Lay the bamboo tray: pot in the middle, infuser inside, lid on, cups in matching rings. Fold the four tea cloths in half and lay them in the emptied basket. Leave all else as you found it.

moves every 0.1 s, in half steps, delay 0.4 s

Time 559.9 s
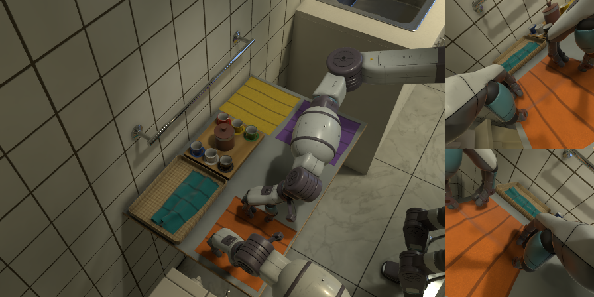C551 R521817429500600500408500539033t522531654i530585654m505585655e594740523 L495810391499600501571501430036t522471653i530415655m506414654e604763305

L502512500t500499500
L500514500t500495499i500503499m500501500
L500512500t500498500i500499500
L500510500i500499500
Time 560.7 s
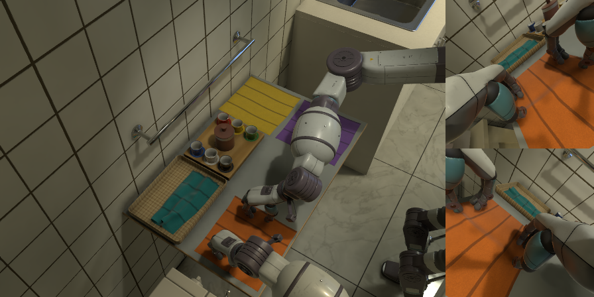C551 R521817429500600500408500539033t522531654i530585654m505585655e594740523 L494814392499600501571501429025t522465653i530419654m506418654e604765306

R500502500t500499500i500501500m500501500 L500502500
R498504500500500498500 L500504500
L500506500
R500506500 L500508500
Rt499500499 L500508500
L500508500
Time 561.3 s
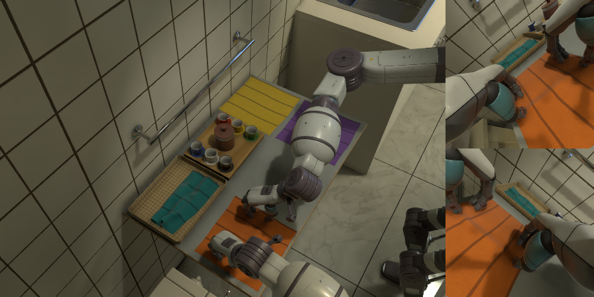C551 R521817429500600500408500539033t522531654i530585654m505585655e594740523 L494815391499600501571501430027t522465653i530418654m506418654e605765306

Lt500501500
R500506500m501500500
hold
Rt500500501
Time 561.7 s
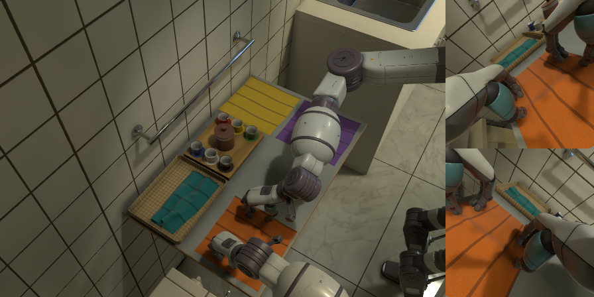C551 R521817429500600500408500539034t522531653i530585654m505585655e594740523 L494815391499600501571501430027t521465653i530418654m506418654e605766307

Ri500501501 L500506500500500500500
Rm500501500
hold
Rm499500500 Lt500502500
Rm500499500 L498508500t500502501
R500508500m500499500
Ri500501500 Lt500502501m500499500
Rt500501500i500498500 L500508500500500498500t500501500
Rt500502500m500498500 Lt500496499i500502500m500501500
Rt500503500i500496500m500497500 L498506500500500500500t501492498i500505499m500503499
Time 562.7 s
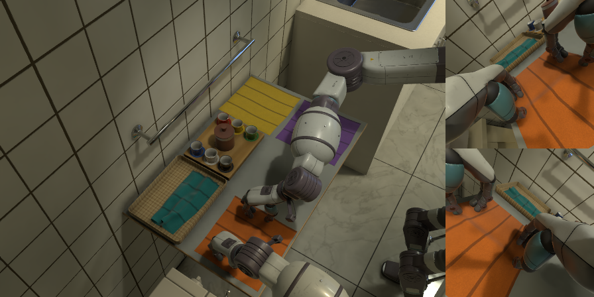C551 R521817429500600500408500539034t521531654i530585655m506586655e594740523 L494815391499600501571501430027t521466653i530418654m506418654e605766307

Rt500504499i500497499m500499500 Lt501489498i500506499m500504499
R500506500t501508498i500493498m500498499
Rt501511497i500491498m500497499 L500506498i500506499m500502500
R500506500t501510498 L502506498t500497499m500502500
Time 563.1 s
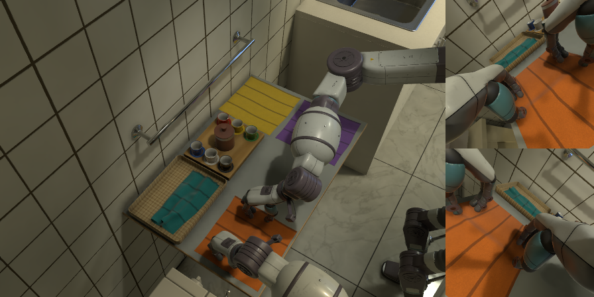C551 R521817429500600500408500539033t521531654i530585655m506584655e594740523 L494815391500600500571500430026t521465653i530419654m506418654e604766307

R502506500t500506499 Li500506499m500502500
Ri500495499m500499500 L502508498m500502500
Rt500502500i500495499m500498500
R502508498i500495499 Lt500499500i500505499m500501500
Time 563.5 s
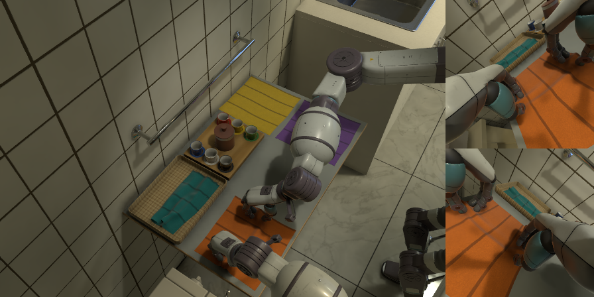C551 R521817429500600500408500539023t522539652i530582654m506582654e594740523 L494816392500600501571501430013t522455651i530421654m506422653e604766307

Rt500502500i500495499m500498500 Lt500498500m500501500
Rt500502500i500495499m500498500 Li500505499
R502506498t500502500i500494499 Li500506499m500501500
Rm500498500 Lt500498500m500502500
Rt500502500i500494499
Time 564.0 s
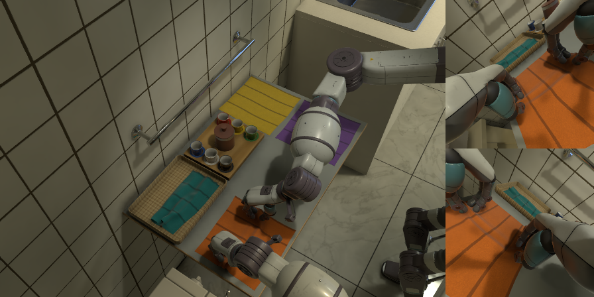C551 R521817429500600500408500539012t522546651i530577654m506579654e594740523 L494816392499600501571501430009t522453651i530423654m506424653e604766307

R504508497m500498500 Lt500498500i500506498
Rt500502500i500495499 Lt500498500m500502500
Ri499494499m500498500 Lt500498500i500506499
R502508498t500502499m500498499 Lt500498499
Rt500502499i500493498m500498499 Lt500497499m500501500
Ri500493498 Li499505498
R504508499 Lm500501500
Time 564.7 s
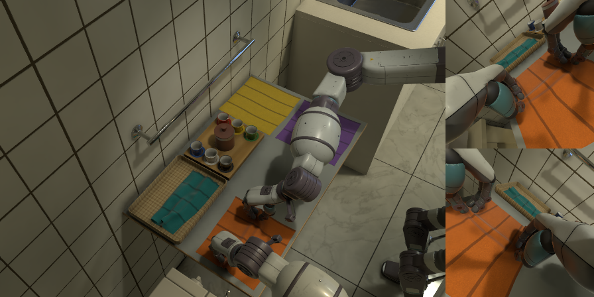C551 R521817429499600500408500539006t523549651i530575654m506576654e594740523 L494816392499600501571501430004t523451651i530426653m506427653e604766307

Rm500499500
hold
Ri500496499
Rt499496502i500499500m500501501 Lt500502501i500501500m500499500
Rt499491502i500503500m500503501 Lt499508502i500497501m500496501
R502506500t499489503i500504501m500504502 Lt499510502i500496501m500495501
Ri500504501m500503501 Lt499510502i500495501m500495501
Rt499494501i500504501 Lt500509502i500495502m500496501
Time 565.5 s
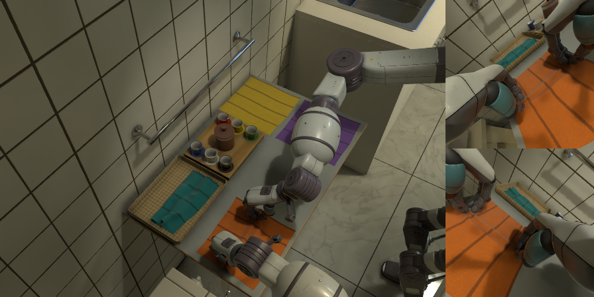C551 R521817429500600500408500539001t523551650i530572654m506573653e594740523 L494816392500600501571501430001t522450651i529428653m506428653e604766307

R500506500t499493501i500506501m500503500 Lt500510502i500493502m500495501
Rt499492501i500506501m500504500 Lt500510501m500495501
Rt500492501i500506501 L498506500t500509501i501492501
Rm500501500
